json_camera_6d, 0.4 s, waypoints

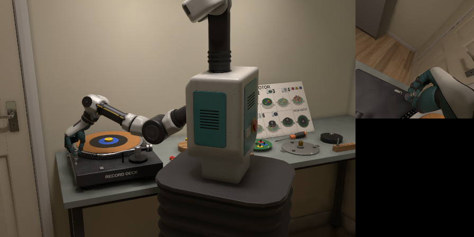R -425 139 1609, 0 96 29, -98 6 -20, 4, tips 15 36 125, 24 55 126, 6 56 125, -10 42 59, -22 41 53. Base. Camera 716, -1 -96 -29
{"arm": {"position": [-0.425, 0.139, 1.609], "rotation": [0.209, 0.282, -0.936, -0.978, 0.063, -0.200], "gripper": 0.004, "thumb": [0.015, 0.036, 0.125], "index": [0.024, 0.055, 0.126], "middle": [0.006, 0.056, 0.125], "ring": [-0.010, 0.042, 0.059], "little": [-0.022, 0.041, 0.053]}, "base": [0.000, 0.000, 0.000]}

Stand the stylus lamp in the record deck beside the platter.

{"arm": {"position": [-0.425, 0.141, 1.610], "rotation": [0.209, 0.281, -0.937, -0.978, 0.065, -0.199], "gripper": 0.031, "thumb": [0.015, 0.023, 0.125], "index": [0.024, 0.071, 0.125], "middle": [0.006, 0.069, 0.125], "ring": [-0.010, 0.041, 0.063], "little": [-0.022, 0.040, 0.056]}, "base": [0.000, 0.000, 0.000]}
